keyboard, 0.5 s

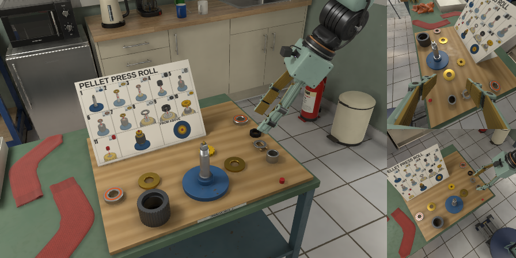R 190 514 790, -51 86 3, 8 2 100, 98. Camera 719, -3 57 82, 100 5 0

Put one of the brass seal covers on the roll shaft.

> a80 f68 s17 i1 q14 l3
